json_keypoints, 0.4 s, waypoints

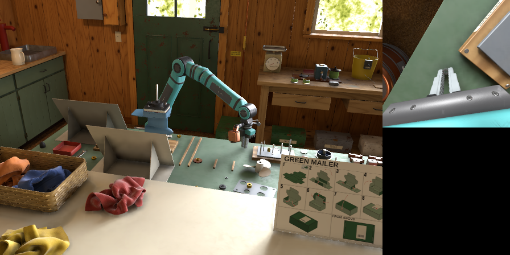R 455 703 19, 0 0 -100, 63 77 0, 12. Base. Camera 2323 780 967, -89 -20 -41, -22 97 2
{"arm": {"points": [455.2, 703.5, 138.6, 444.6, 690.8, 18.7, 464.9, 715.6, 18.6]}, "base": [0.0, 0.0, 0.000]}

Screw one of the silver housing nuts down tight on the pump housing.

{"arm": {"points": [493.2, 606.1, 241.8, 486.4, 593.9, 121.8, 505.4, 612.5, 121.8]}, "base": [0.0, -0.1, 0.000]}
